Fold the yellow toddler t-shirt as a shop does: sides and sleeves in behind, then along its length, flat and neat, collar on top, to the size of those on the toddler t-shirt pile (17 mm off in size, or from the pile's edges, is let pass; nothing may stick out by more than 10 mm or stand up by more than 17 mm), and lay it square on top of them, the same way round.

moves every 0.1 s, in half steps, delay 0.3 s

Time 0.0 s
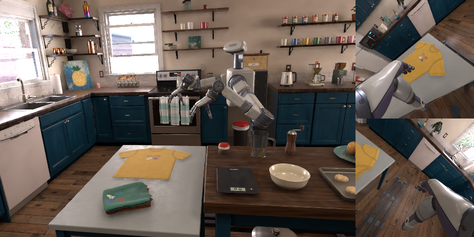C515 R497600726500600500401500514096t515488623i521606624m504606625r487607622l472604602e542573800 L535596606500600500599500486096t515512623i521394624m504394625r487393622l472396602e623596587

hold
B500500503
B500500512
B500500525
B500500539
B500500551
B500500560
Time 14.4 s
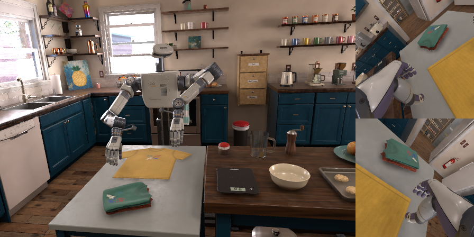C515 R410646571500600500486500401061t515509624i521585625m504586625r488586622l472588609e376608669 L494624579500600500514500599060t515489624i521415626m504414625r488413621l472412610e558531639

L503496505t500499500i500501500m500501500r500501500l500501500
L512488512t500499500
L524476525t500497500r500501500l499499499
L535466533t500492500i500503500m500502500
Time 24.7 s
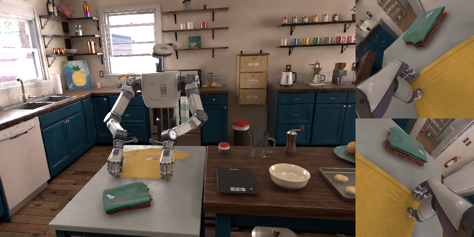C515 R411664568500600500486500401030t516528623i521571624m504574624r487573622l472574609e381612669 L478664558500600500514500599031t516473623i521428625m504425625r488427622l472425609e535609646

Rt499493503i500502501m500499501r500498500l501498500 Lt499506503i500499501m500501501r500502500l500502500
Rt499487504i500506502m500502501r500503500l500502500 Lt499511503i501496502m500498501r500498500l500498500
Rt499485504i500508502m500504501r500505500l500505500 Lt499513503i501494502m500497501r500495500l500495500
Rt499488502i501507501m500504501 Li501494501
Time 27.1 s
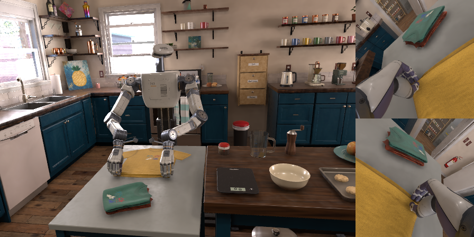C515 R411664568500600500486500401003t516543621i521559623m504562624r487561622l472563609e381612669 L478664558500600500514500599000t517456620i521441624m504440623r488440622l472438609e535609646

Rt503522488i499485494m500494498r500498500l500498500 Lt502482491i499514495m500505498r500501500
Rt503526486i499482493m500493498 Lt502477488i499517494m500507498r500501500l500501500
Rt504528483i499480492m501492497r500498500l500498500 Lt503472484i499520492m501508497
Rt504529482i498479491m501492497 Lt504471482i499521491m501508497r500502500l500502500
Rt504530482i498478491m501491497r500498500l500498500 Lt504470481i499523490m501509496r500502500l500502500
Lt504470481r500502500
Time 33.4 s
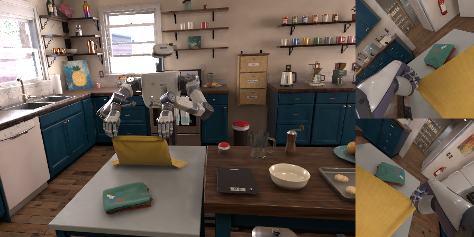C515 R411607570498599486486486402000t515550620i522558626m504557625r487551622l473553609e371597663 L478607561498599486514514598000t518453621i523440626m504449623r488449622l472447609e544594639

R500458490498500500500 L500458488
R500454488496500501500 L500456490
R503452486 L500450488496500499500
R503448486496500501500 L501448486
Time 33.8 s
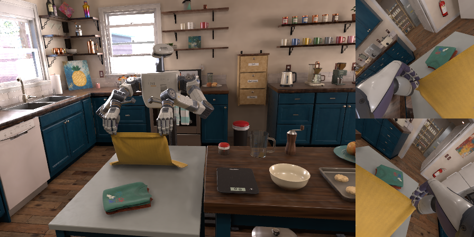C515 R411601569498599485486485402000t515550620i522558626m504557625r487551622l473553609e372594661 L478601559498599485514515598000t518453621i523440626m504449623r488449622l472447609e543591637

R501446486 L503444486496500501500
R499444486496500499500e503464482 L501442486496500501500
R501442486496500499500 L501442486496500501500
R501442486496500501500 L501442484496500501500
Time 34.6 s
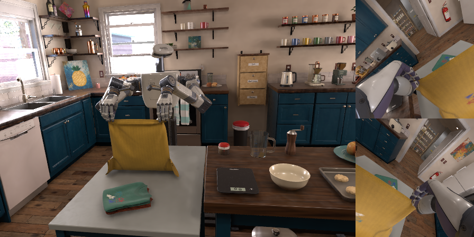C515 R411582563497598481486481403000t514550620i522558626m504557625r487551622l473553609e375582654 L478582554497598481514520597000t518453621i523440626m504449623r488449622l472447609e540580632

R503450486496500499500 L503448486496500501500
R500452488496500499500 L502452488
R502456488496500501500 L500456490496500499500
R500460490496500501500 L500462490
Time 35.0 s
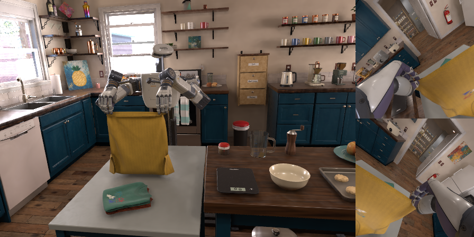C515 R411570561496598478486478403000t514550620i522558626m504557625r487551622l473553609e378575651 L479571551497597478514522597000t518453621i523440626m504449623r488449622l472447609e537573630

R499466492 L502466490
R499472494 L501472492498500502500
R501478494498500500500 L501478494
R501488496 L500486498
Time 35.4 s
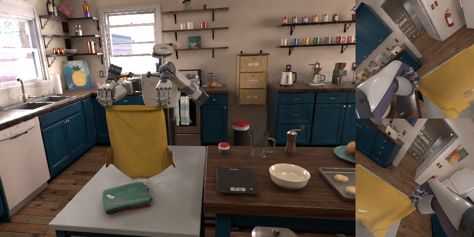C515 R411560558496597475486475404000t514550620i522558626m504557625r487551622l473553609e380569648 L479560548497597475514525596000t518453621i523440626m504449623r488449622l472447609e535567629

hold
hold
hold
hold
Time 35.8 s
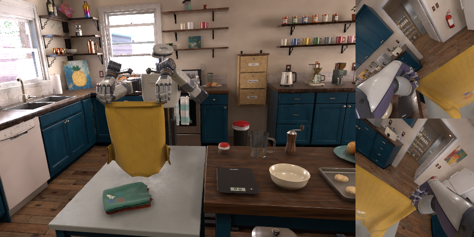C515 R411556556496597474486474404000t514550620i522558626m504557625r487551622l473553609e381566648 L479556547496597474514526596000t518453621i523440626m504449623r488449622l472447609e534564628

hold
hold
hold
hold
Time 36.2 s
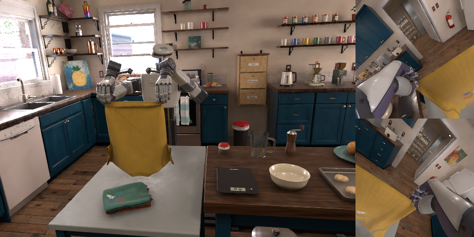C515 R411556556496597474486474404000t514550620i522558626m504557625r487551622l473553609e381566648 L479556547496597474514526596000t518453621i523440626m504449623r488449622l472447609e533564628

hold
L500500500
hold
hold
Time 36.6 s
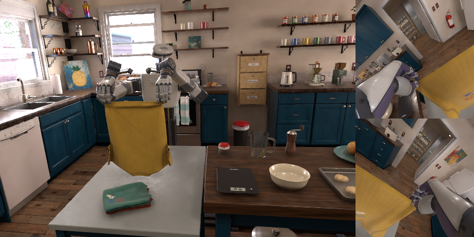C515 R411556556496597474486474404000t514550620i522558626m504557625r487551622l473553609e381566648 L479556547496597474514526596000t518453621i523440626m504449623r488449622l472447609e534564628

hold
hold
hold
L500500500
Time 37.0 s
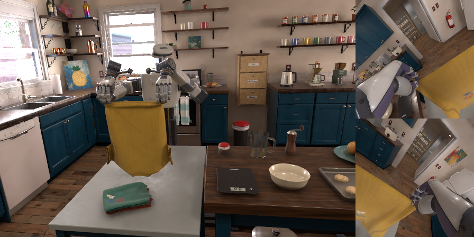C515 R411556556496597474486474404000t514550620i522558626m504557625r487551622l473553609e381566648 L479556547496597474514526596000t518453621i523440626m504449623r488449622l472447609e534564628

hold
hold
hold
hold
hold
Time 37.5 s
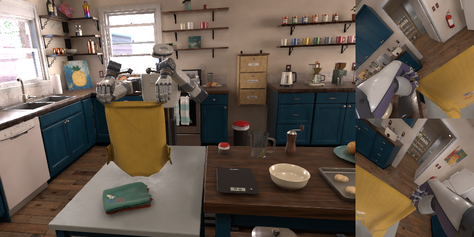C515 R411556556496597474486474404000t514550620i522558626m504557625r487551622l473553609e381566648 L479556547496597474514526596000t518453621i523440626m504449623r488449622l472447609e533564628

hold
hold
hold
hold
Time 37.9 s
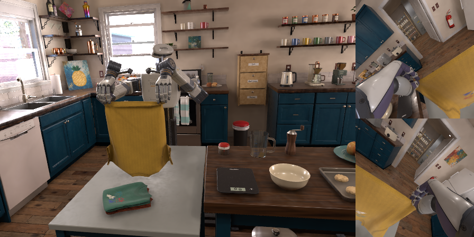C515 R411556556496597474486474404000t514550620i522558626m504557625r487551622l473553609e381566648 L479556547496597474514526596000t518453621i523440626m504449623r488449622l472447609e533564628

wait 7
R501506506 L501506506
R501512514 L501512514e516508503
R502518523 L504518521498500500500
R504520525498500500500 L506520525
R504526531 L506526532498500500500
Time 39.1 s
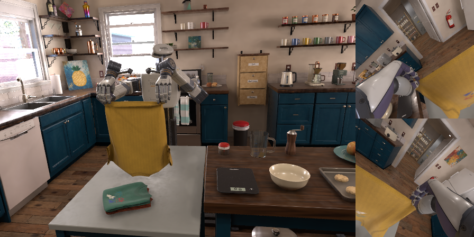C515 R411556556496597474486474404000t514550620i522558626m504557625r487551622l473553609e381567648 L479556547496597474514526596000t518453621i523440626m504449623r488449622l472447609e534565628

R506530534498500502500 L506530534
R505532538498500502500e474532520 L508534536498500500500
R505536540498500502500 L507536540498500502500
R505536542498500500500 L507536542496500501500
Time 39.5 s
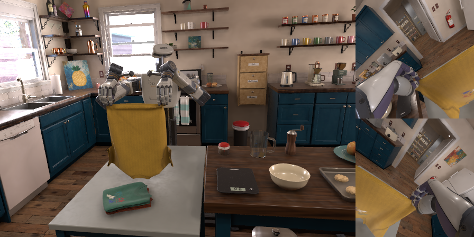C515 R412560562496596473486473405000t514550620i522558626m504557625r487551622l473553609e378572650 L480560552496596473514527595000t518453621i523440626m504449623r488449622l472447609e538569629

R507536542498500500500 L505536542
R507536542496500499500 L507536540498500500500
R505538542 L507536540498500500500
R505538542498500502500 L507538542
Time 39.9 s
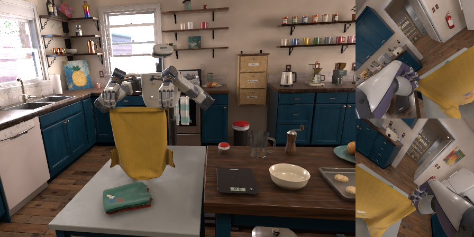C515 R413567569496596471486471405000t514550620i522558626m504557625r487551622l473553609e373579654 L481567559496596471514529595000t518453621i523440626m504449623r488449622l472447609e544577632

R505538542498500502500 L504538543498500500500
R508542544496500501500 L506542546496500501500
R506546548 L508546548496500501500
R507550552496500499500 L509550552496500501500
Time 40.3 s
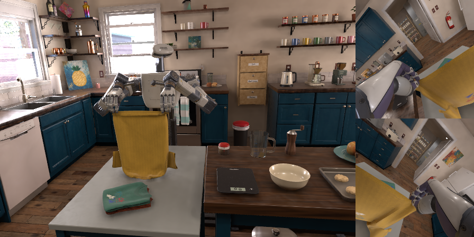C515 R414573576496595469486469406000t514550620i522558626m504557625r487551622l473553609e370586659 L482573566496595469514531594000t518453621i523440626m504449623r488449622l472447609e549584636

R507550552496500501500 L507550552496500499500
R508550554494500501500 L507550552494500499500e534532535
R507550552 L507550552e534530535
R507550550496500501500 L507548550496500501500e532526534
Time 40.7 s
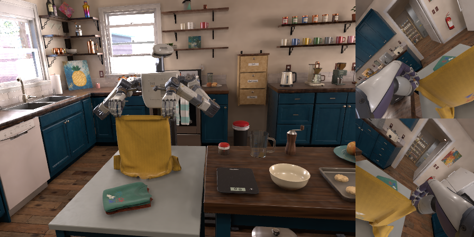C515 R416583586495594466487466407000t514550620i522558626m504557625r487551622l473553609e366594665 L484583577495594466513534593000t518453621i523440626m504449623r488449622l472447609e555591641

R506546546496500501500e481526539 L506546548496500501500e526530535
R507540542496500501500e481522537 L507542542496500501500e523526533
R505536538496500499500 L505538538
R504532531498500500500 L504532531498500500500
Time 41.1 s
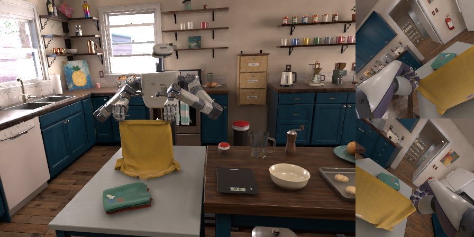C515 R417593597495593463487462408000t514550620i522558626m504557625r487551622l473553609e362602674 L485593587495593463513538592000t518453621i523440626m504449623r488449622l472447609e562598648

R504524525 L504522523498500500500
R501512514 L501512514
R501504506500500500500
L500502500
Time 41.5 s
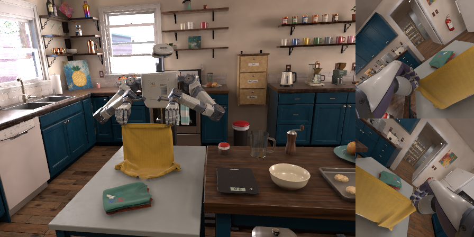C515 R419600604495592460487460409000t514550620i522557626m504557625r487551622l473553609e359606681 L486600595494592461513540591000t518453621i523440626m504449623r488449622l472447609e566602654

R498500498
hold
hold
R500500500
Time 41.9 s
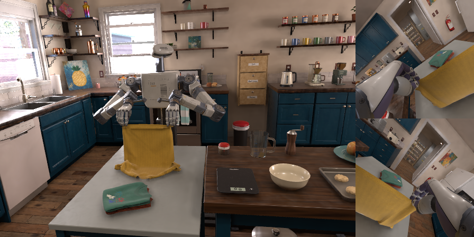C515 R419602606494591460487460409000t514550620i522557626m504557625r487551622l473553609e359607682 L486602596494591460513540591000t518452621i523440626m504449623r488449622l472447609e567603656

hold
hold
hold
hold
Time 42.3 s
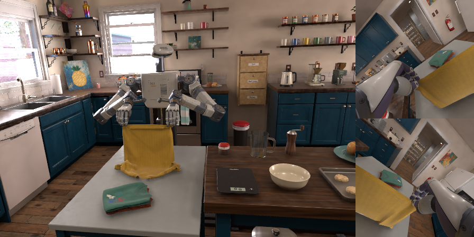C515 R419602606494592460487460409000t514550620i522557626m504557625r487551622l473553609e359607682 L486602596494592460513540591000t518452621i523440626m504449623r488449622l472447609e567603656

R501510508498500500500 L501510508498500500500
R503520519 L503520519
R505532529496500501500 L505532529496500501500
R505538538496500501500 L506538536496500501500
R506548544494500501500 L507546542494500501500
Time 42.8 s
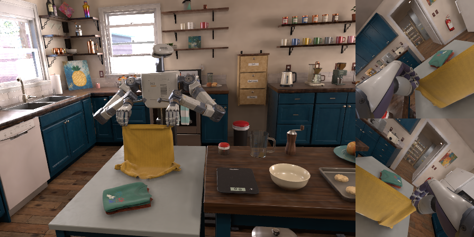C515 R419602606494591460487459410000t514550620i522557626m504557625r487551622l473553609e359607683 L486603597494591460513541590000t518452621i523440626m504449623r488449622l472447609e567603656

R506552548494500501500 L506552548494500501500
R507558552494500501500e486518556 L507556552494500501500e528520550
R506558554494500501500 L506558554494500501500e527518552
R508560554494500501500 L508560554494500501500e525516555
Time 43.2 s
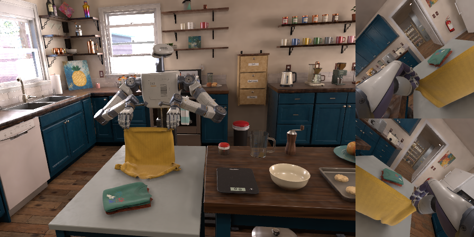C515 R420610613494590457487457411000t514550620i522557626m504557625r487551622l473553609e357611690 L487610603494590457513543589000t518452621i523440626m504449623r488449622l472447609e570607663

R506560554494500501500 L508562556494500501500e522518557
R506558554494500501500 L508560554494500501500
R506556554494500501500 L507558552494500501500
R507552550494500501500 L505552550494500501500
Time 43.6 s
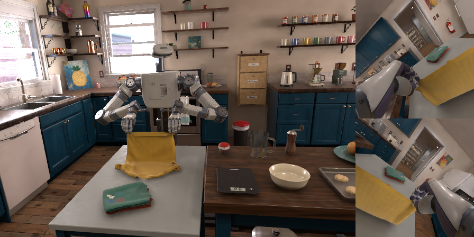C515 R421621623493588453487453413000t514550620i522557626m504557625r487551622l473553609e355615702 L489621614493588453513548587000t518452621i523440626m504449623r488449622l472447609e575611673

R506548546494500501500 L506548546494500499500
R505544542494500501500 L506544544494500499500
R507542542494500501500e497502538 L507542542494500501500
R507542542 L507540542496500501500
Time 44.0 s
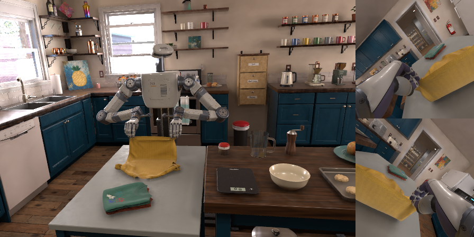C515 R423632634493586449488448415000t514550620i522557626m504557625r487551622l473553609e354618714 L490632624492586449512552585000t518452621i523440626m504449623r488449622l472447609e579614684

R505540542496500501500 L507538540494500501500
R505540542494500501500 L507540540494500501500e507500528
R505540540494500501500 L505540542494500501500
R505540540494500501500 L505540542496500501500
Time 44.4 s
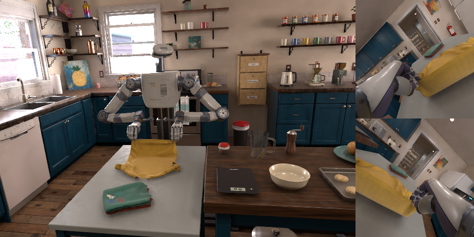C515 R424640642492583445488445417000t514550620i522557626m504557625r487551622l473553609e353618722 L492641632492583446512555583000t518452621i523440626m504449623r488449622l472447609e581615692

R505538540494500501500 L505538540496500501500r500501500
R505536540494500501500 L505536538494500501500
R505534538496500501500 L506534536494500501500
R504532533496500501500e505502515 L504532533496500501500
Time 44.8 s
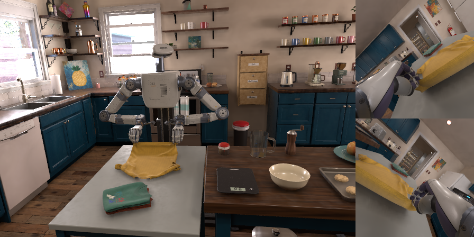C515 R425647649492581443489442419000t514550620i522557626m504557625r487551622l473553609e354619729 L493647639492581442512558580000t518452621i523440626m504449623r488449622l472447609e583616698

R504530531496500501500 L504530531496500501500
R503526527496500499500 L503526527496500499500
R504524525496500499500 L504524525496500499500
R502518521 L502520521
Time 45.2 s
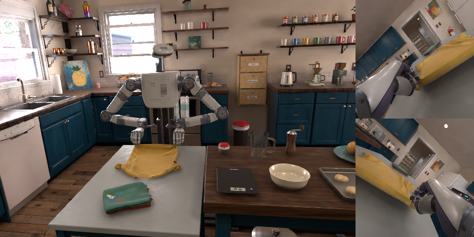C515 R426655657491579439489439422000t514550620i522557626m504557625r487551622l473553609e355619734 L494655647491579439511562578000t518452621i523440626m504449623r488450622l472447609e583616704

R501514516498502502500 L503516517498500500500
R501508508
R502504502498500500500
L500500500
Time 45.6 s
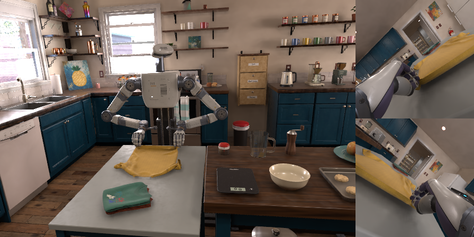C515 R427659662491577437489436424000t514550620i522557626m504557625r487551622l473553609e356620736 L494660652491577437511564576000t518452621i523440626m504449623r488450622l472447609e583617707

hold
hold
hold
hold
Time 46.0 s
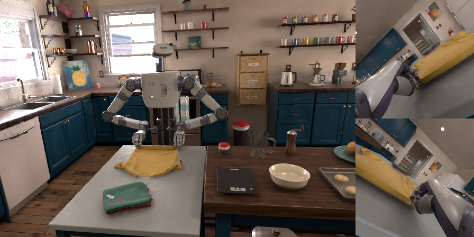C515 R427661663491576436489436424000t514550620i522557626m504557625r487551622l473553609e356620737 L495661653491577437511564576000t518452621i523440626m504449623r488450622l472447609e583617708

Rt506526484i497478490m501489495r500501500l500501500 Lt503472483i496527489m501505498r500499500
Rt503512494i498486494m501493497r500503500l500503500 Lt500486493i497518493m501501499r500496500l500497500
Rt501492503i498498499m501500500r500507500l500506500 Lt498506502i498505498m500494502r500492500l500494500
Rt500484504i498503500m500502500r500507500l500506500 Lt497513503i498501499m500492502r500491500l500493500
R500500502t501482504i498503500m500502500l500506500 Lt497515503m500492502l500494500
Rt501486503 Lt498512502
Rt500496501i500501500r500501500 Lt499504501l500498500
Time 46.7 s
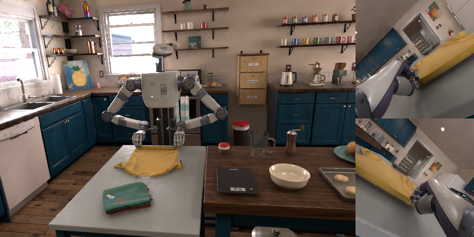C515 R427661663491576436489436424000t514549620i522557626m504557625r487554622l473556609e356620737 L495661653491577437511564576000t518453621i523440627m504448623r488446622l472445609e583617708

Rt500501500 Lt500499500m500501500
Rt500501499i500502500m500502500r500503500l500502500 Lt500501500i500497500m500498500r500498500l500497500
Ri500502500 L500500502t500501500
Rt500499500m500502500 Lm500498500
hold
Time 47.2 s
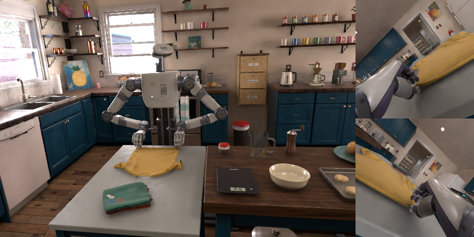C515 R427661663491576436489435424012t515533625i521560625m504559625r487560622l473562609e356620737 L495661653491577437511564576011t515467625i521441626m504440625r488440622l472438609e583617708

Rt500497500i500503500m500503500r500503500l500503500 Lt500503500i500498500m500498500r500497500l500497500
hold
Ri500502500r500502500 L502500500m500498500l500498500
Li500499500
R500500502t500497500i500502500m500503500r500502500l500503500 Lt500502500i500497500m500497500r500497500l500498500
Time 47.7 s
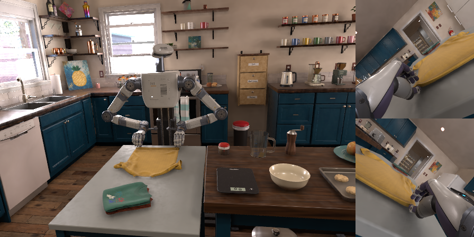C515 R427661663491576436489435424015t515532624i521562625m504562625r487563622l473564609e356620737 L495661654491577437511564576016t515468625i521438626m504438625r488438622l472435609e583617708

L500498502
R500498502i500502500m500502500l500502500 Lr500498500
hold
Rt500497500i500503500m500502500r500503500l500502500 Lt501503500i500497500m500497500r500498500l500497500
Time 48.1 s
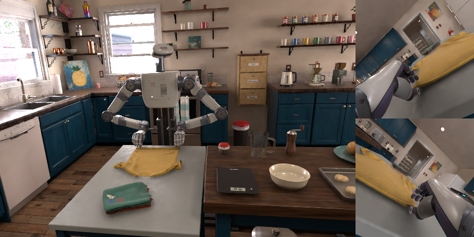C515 R427661663491576436489435424020t515529624i521564625m504565625r487565622l473567609e356620737 L495661654491577437511564576020t515471625i521436626m504436625r488435622l472433609e583617708

R502500502
Rt500498500m500502500l500502500 L500500502m500498500
Lt500501500
R500498502t500499500i500501500m500502500r500501500l500502500 Lt500502500i500499500m500499500r500498500l500498500
